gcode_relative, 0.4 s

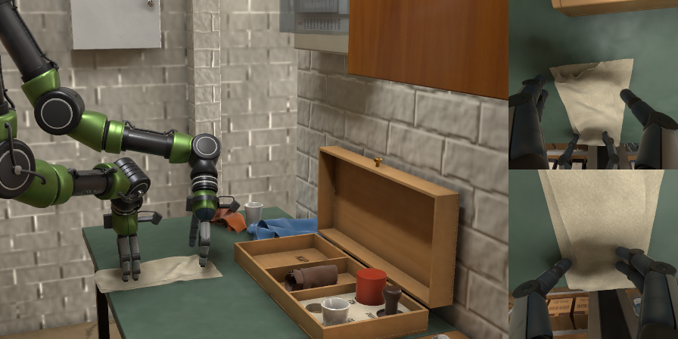R 352 60 18, 0 -2 -100, 0 -100 2, 64, tips 0 -41 146, 12 40 147, -12 40 146. L 522 38 42, -9 3 -100, -17 -99 -2, 106, tips 0 49 146, 12 -74 146, -12 -74 146. Base. Camera 109 -1396 586, 35 91 -23, 93 -36 0

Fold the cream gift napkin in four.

T1 G91 G1 X0.0 Y0.0 Z0.0 A0.0 B0.0 C0.0 S64.4
T2 G91 G1 X2.3 Y3.4 Z0.0 A0.1 B-0.2 C0.5 S105.3
